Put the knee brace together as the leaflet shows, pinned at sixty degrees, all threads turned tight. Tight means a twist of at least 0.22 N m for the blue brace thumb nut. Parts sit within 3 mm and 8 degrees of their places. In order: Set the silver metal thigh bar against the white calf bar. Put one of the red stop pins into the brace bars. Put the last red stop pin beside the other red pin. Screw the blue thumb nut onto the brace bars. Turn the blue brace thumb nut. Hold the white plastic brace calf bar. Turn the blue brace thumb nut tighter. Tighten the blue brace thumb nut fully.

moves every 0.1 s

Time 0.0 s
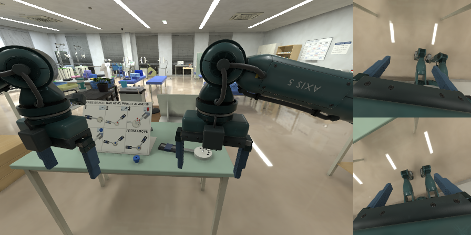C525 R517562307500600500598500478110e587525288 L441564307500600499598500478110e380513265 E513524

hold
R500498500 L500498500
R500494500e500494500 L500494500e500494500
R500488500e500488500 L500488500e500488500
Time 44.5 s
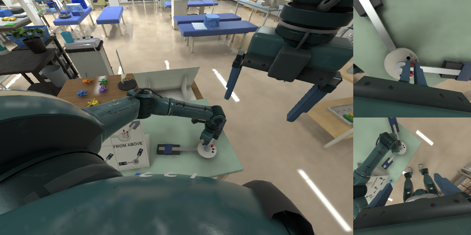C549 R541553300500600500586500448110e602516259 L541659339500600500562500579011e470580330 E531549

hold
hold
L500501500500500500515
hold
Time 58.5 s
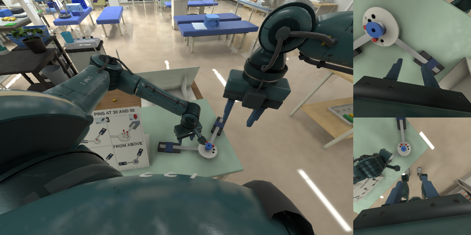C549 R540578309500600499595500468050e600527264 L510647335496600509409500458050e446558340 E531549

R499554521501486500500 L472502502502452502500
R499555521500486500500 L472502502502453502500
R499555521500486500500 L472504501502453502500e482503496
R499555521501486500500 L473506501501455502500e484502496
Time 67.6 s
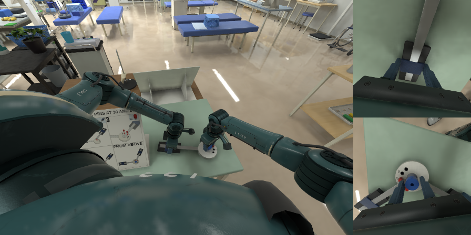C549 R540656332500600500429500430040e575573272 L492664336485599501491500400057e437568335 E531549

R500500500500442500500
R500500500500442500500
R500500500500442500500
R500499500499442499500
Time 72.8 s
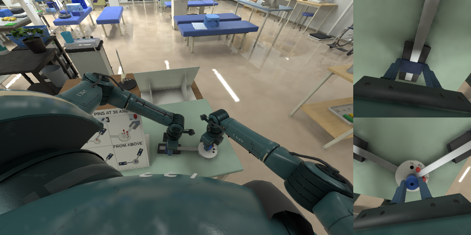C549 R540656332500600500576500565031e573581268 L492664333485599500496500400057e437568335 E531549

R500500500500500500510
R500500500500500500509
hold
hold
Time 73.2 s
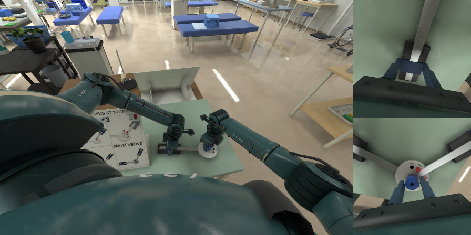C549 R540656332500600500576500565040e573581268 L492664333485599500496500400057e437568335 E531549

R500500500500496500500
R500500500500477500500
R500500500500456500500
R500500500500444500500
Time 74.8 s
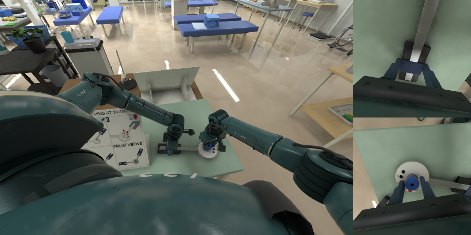C549 R540657332500600500407500462040e575574272 L492664333485599500496500400057e437568335 E531549

R500500500500442500500
R500500500500442500500
R500499500500442500500
R500500500500442500500
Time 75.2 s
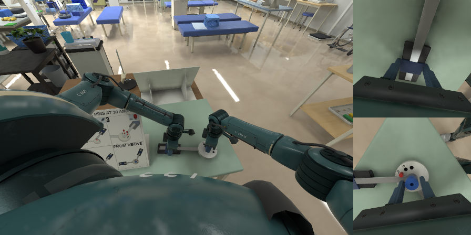C549 R540656332500600500476500403040e575573272 L492664333485599500496500400057e437568335 E531549

R500500500499442500500
R500500500499442500500
R500500500500442499500
R500500500500442500500
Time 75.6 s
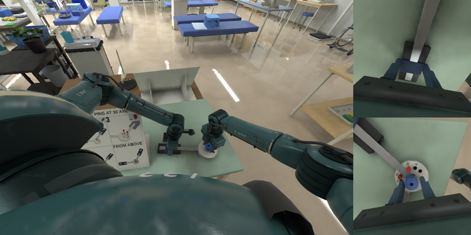C549 R540657332500600500556500417040e575571273 L492664333485599500496500400057e437568335 E531549

R500500500500442500500
R501500501500442500500
R500500500500442500500
R500500500500442500500
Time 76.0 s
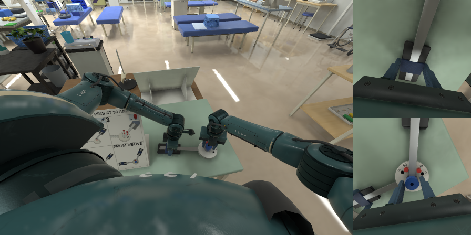C549 R540657332500600500599500486040e575570273 L492664333485599500496500400057e437568335 E531549

R500500500500446500500
R500500500500465500500
hold
hold
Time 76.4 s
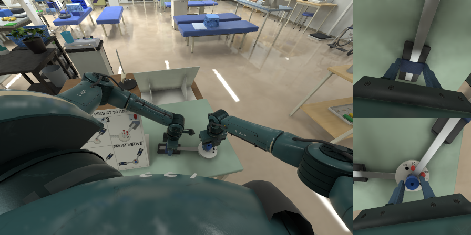C549 R540657332500600500596500527040e575570274 L492664333485599500496500400057e437568335 E531549

hold
R500500500500500500483
hold
hold
hold
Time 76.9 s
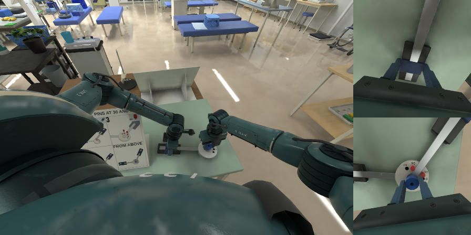C549 R540657332500600500596500527033e575570274 L492664333485599500496500400057e437568335 E531549

hold
hold
R500500500500512500500
R500500500500535500500
R500500500500552500500
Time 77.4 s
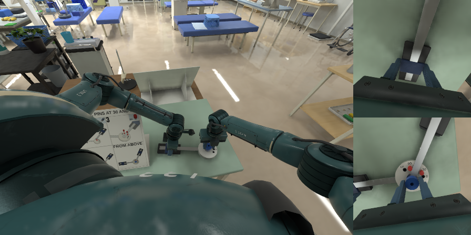C549 R540657332500600500600500505033e575570273 L492664333485599500496500400057e437568335 E531549

R500500500500557500500 L500500499
R500500500500558500500
R500500500500558500500
R500500500500558500500
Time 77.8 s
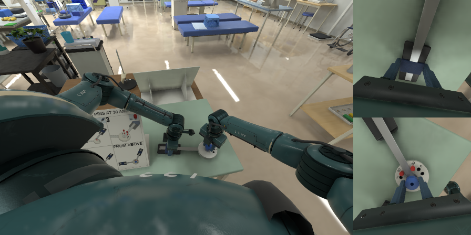C549 R539657332500600500564500423033e574571273 L492664333485599500496500400057e437569335 E531549

R501500500500558500500 L500500499501499500500
R501500500500558500500
R501500500500558500500
R500500500500558500500
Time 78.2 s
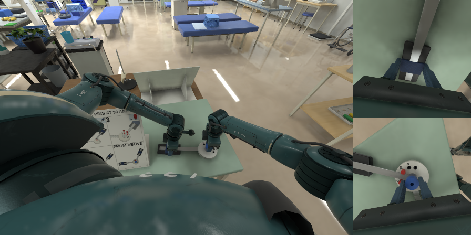C549 R540657332500600500496500400033e574572273 L493664333485599500497500400057e437569335 E531549

R500500500500558500500
R500500500500558500500 L499500500
R500500500500558500500
R500500499500558500500e501507497
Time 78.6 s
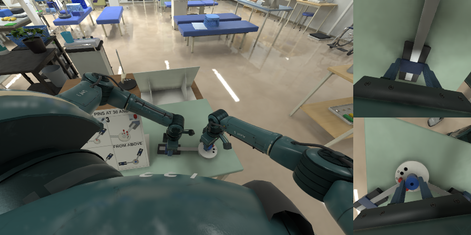C549 R539657332500600500417500444033e574573272 L492664333485599500497500400057e437569335 E531549

R501500499500558500500 L500500499500499500500
R501500500500558500500
R500500500500558500500
R500500500500558500500
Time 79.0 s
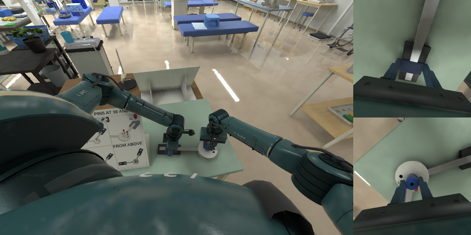C549 R540656332500600500403500524033e574575271 L492664332485599500497500400057e437569335 E531549

R500500500500558499500
R500500500500558499500
R500500500500558499500
R500500500500558499500
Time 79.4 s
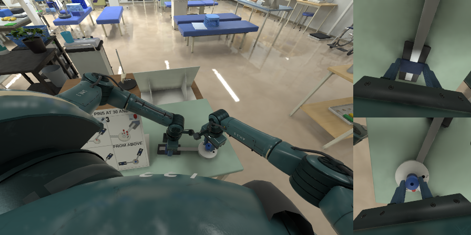C549 R540657332500600500452500588033e574577270 L492664332485599500497500400057e437569335 E531549

R500500500500558500500
R500500499500558500500
R500500499500558500500
R500500500500558500500
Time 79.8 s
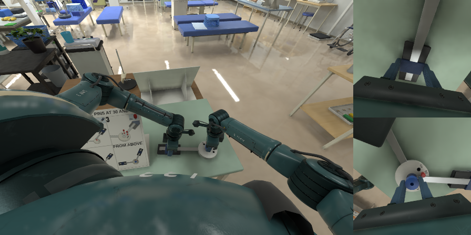C549 R540657332500600500523500597033e574579269 L492664332485599500497500400057e437569335 E531549

R500500500500558500500
R500500500500546500500
R500500500500524500500
hold
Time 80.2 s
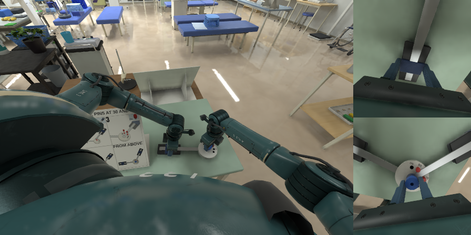C549 R540657332500600500576500565033e573581268 L492664332485599500498500400057e437569335 E531549

hold
R500500500500500500510
R500500500500500500507
hold
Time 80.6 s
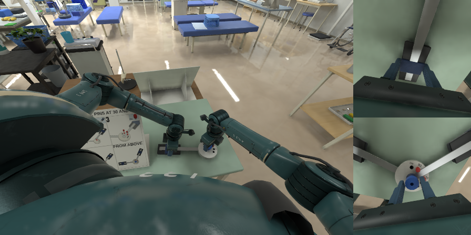C549 R540657332500600500576500565040e573581268 L492664332485599500498500400057e437569335 E531549

hold
R500500500500496500500
R500500500500477500500
R500500500500456500500
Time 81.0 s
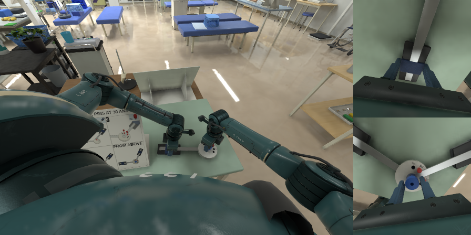C549 R540657332500600500560500580040e573581269 L492664332485599500498500400057e437569335 E531549

R500500500500444500500
R500500500500442500500
R500500500500442500500
R500500500500442500500
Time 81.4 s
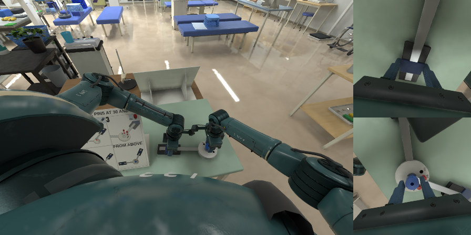C549 R540657332500600500482500598040e574578270 L492664332485599500498500400057e437569335 E531549

R499500500500442500500
R500499500500442500500
R500499500500442500500
R500500500500442500500
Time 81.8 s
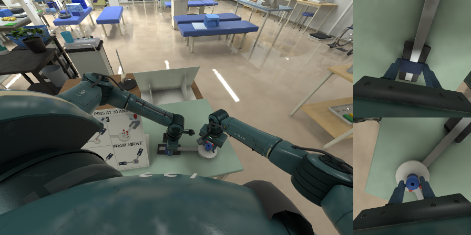C549 R540657332500600500415500552040e575576271 L492664332485599500498500400057e437569335 E531549

R500500500500442500500
R500500500500442500500
R500500500500442500500
R500500500500442500500
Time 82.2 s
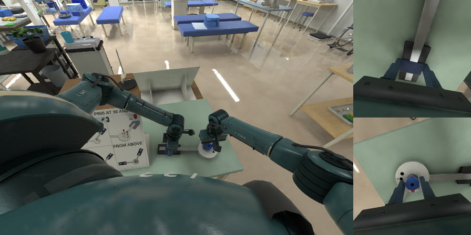C549 R540657332500600500404500472040e575574272 L492664332485599500498500400057e437569335 E531549

R500499500500442500500
R500499500500442500500
R500500500500442500500
R500500500500442500500
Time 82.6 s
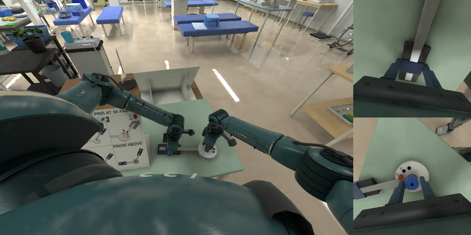C549 R540656332500600500457500410040e575573272 L492664332485599500498500400057e437569335 E531549

R500500500500442500500
R500500500499442500500
R500500500500442500500
R500500500500442500500
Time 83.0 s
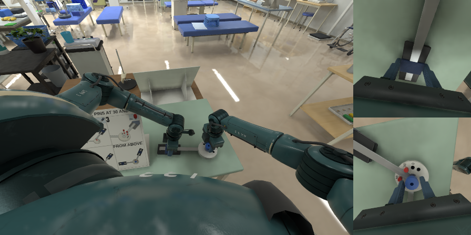C549 R540656332500600500528500404040e575571273 L492664332485599500498500400057e437569335 E531549

R500500500500442500500
R500500501500442500500
R500500500500442499500
R500500500500442499500
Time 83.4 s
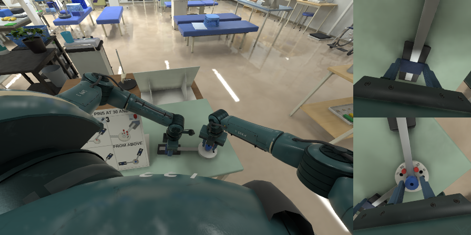C549 R540656332500600500590500456040e575570273 L492664332485599500498500400057e437569335 E531549

R500499500499442500500
R500499500499446500500
R500500500500465500500
hold
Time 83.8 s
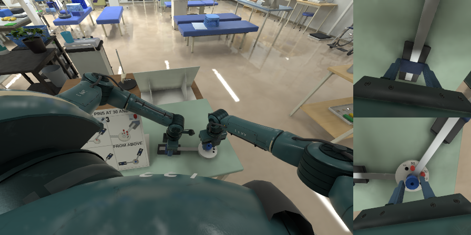C549 R540656332500600500596500527040e574570274 L492664332485599500498500400057e437569335 E531549

R501500500500498500500
R500500500
hold
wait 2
R500500500500500500483
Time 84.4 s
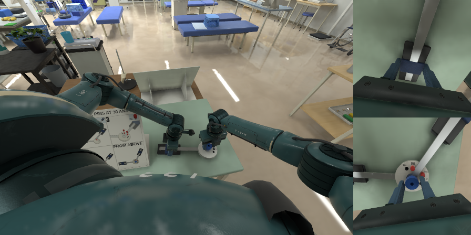C549 R540656332500600500596500527040e574570274 L492664332485599500498500400057e437569335 E531549

hold
hold
hold
R500500500500513500500
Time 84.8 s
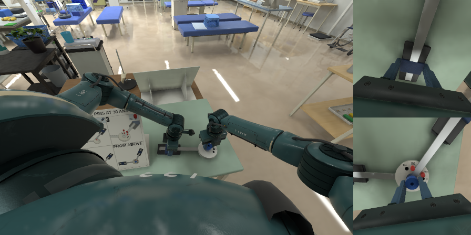C549 R540656332500600500597500526032e574570274 L492664332485599500498500400057e437569335 E531549

R500500500500535500500
R500500500500551500500
R500500500500557500500
R500500500500558500500
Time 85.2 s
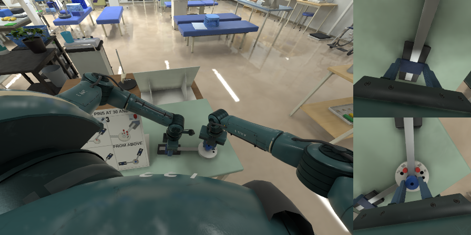C549 R540656332500600500590500456032e574570273 L492664332485599500498500400057e437569335 E531549

R500500500500558500500
R500500500500558500500
R500500500500558500500
R500500500500558500500
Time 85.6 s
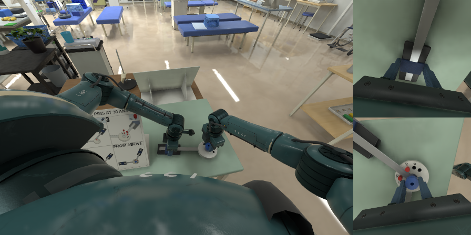C549 R540656332500600500528500404032e574571273 L492664332485599500498500400057e437569335 E531549

R500500500501558500500
R500500500501558500500
R500500500500558500500
R500500500500558500500
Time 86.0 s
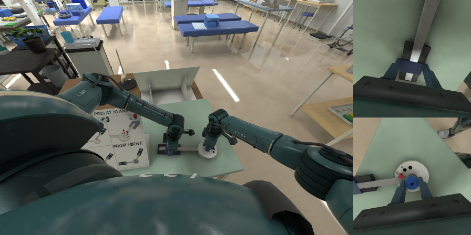C549 R539656332500600500447500415032e575572273 L492664332485599500498500400057e437569335 E531549

R500500500500558500500
R500500500500558500500
R500500500500558500500
R500500500500558499500e499507495
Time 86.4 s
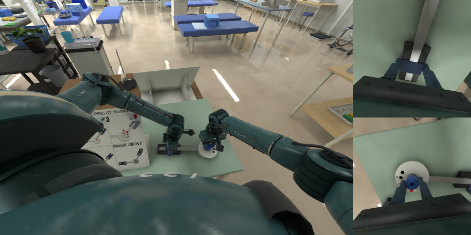C549 R540656332500600500402500482032e575574272 L492664332485599500498500400057e437569335 E531549

R500500499500558499500
R500500499500558500500
R500500500500558500500
R500500500500558500500
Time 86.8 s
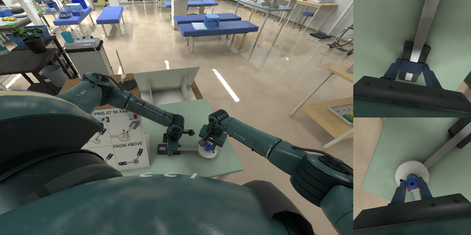C549 R540657332500600500421500561032e574577270 L492664332485599500497500400057e437569335 E531549

R500500500500558500500
R500500500500558500500
R500500500500559500500
R500500500500558500500
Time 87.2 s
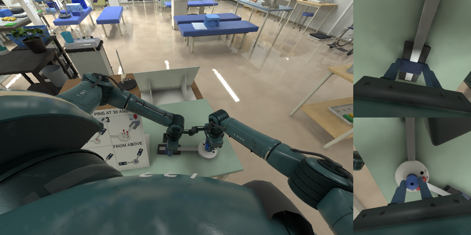C549 R540657332500600500492500600032e574579270 L492664332485599500497500400057e437569335 E531549

R500500500500558500500
R500500500500558500500
R500500500500558500500
R500500500500546500500
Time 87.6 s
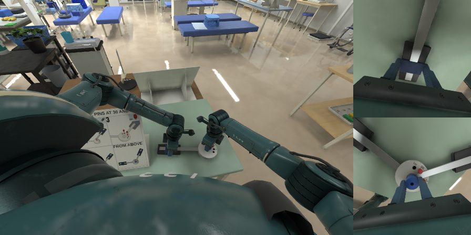C549 R540657332500600500567500574032e573581268 L492664332485599500497500400057e437569335 E531549

R500500500500524500500
hold
hold
R500500500500500500510
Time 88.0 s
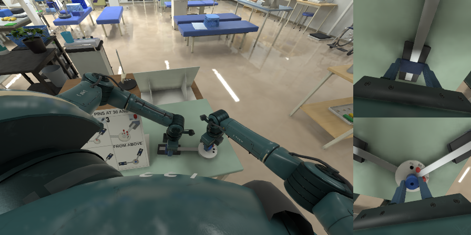C549 R540657332500600500576500565032e573581268 L492664332485599500497500400057e437569335 E531549

R500500500500500500508
hold
hold
R500500500500496500500
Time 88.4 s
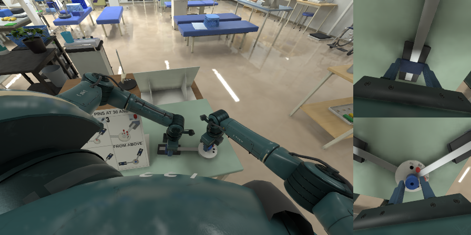C549 R540657332500600500576500565040e573581268 L492664332485599500498500400057e437569335 E531549

R500500500500477500500
R500500500500456500500
R500500500500445500500
R500500500500443500500
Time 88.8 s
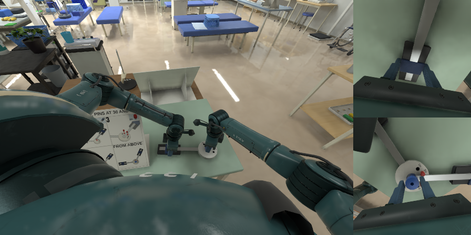C549 R540657332500600500524500597040e573580269 L492664332485599500498500400057e437569335 E531549

R500500500500443500500
R500500500500443500500
R500500500500443500500
R500500500500443500500
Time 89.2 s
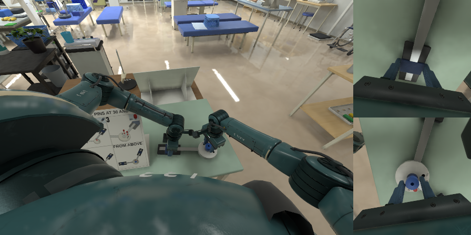C549 R540657332500600500445500584040e574578270 L492664332485599500498500400057e437569335 E531549

R500500500500443500500
R500500500500443500500
R500500500500443500500
R500500500500443500500
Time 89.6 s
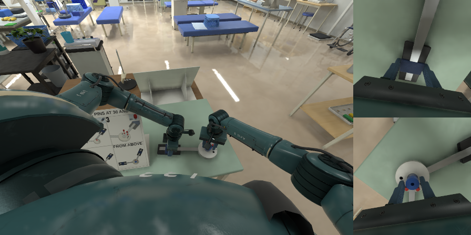C549 R540657332500600500401500517040e574576271 L492664332485599500498500400057e437569335 E531549

R500500500500443500500
R500500500500443500500
R500500500500443500500
R499500500500446500500
